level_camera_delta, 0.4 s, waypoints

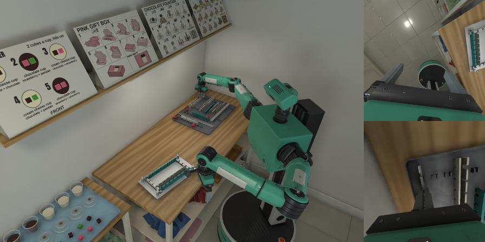R 202 1296 2156, 0 100 1, 83 0 -56, 3. L 124 1009 845, 0 100 0, -25 0 97, 110. Base. Camera 1329, 1 59 81, 100 -2 0

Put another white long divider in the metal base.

R495448482500501499497 L500500500500500500500 B500500500
